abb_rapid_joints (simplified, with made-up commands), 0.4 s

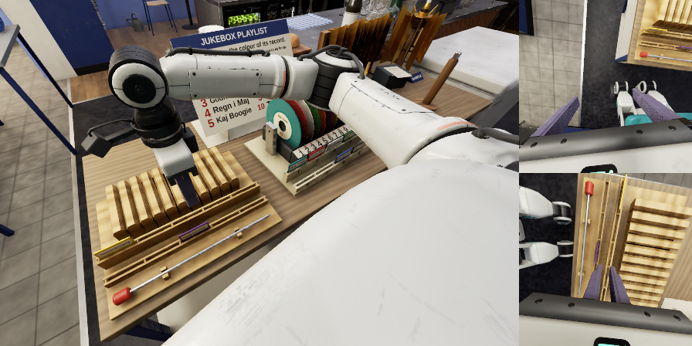R joints 83 31 -78 104 87 -100 -10, 432 -110 918, -1 0 -100, 99 -14 -1, 18. L joints 124 73 -87 134 -57 108 -107, 270 280 1062, 0 0 -100, 12 -99 0, 128. Torso joints 332. Base. Head -41 49. Camera 129 -51 1298, 50 -43 -75, -65 -76 0
T_ROB_R: MoveAbsJ [82.9,31.1,-77.6,104.2,86.6,-100.2,-9.7], v10, fine, tool0;
T_ROB_R: g_MoveTo 17.7;
T_ROB_L: MoveAbsJ [123.9,72.6,-86.9,133.5,-57.1,107.9,-106.8], v10, fine, tool0;
T_ROB_L: g_MoveTo 128.0;
Set_torso [331.6];
Set_base [0.0,0.0,0.0];
Set_head [-40.7,48.6];

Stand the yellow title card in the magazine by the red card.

T_ROB_R: MoveAbsJ [84.3,13.1,-78.5,88.4,84.3,-99.9,-7.1], v300, fine, tool0;
T_ROB_L: MoveAbsJ [123.9,72.7,-86.9,133.5,-57.1,107.8,-106.9], v10, fine, tool0;
Set_head [-40.6,48.5];
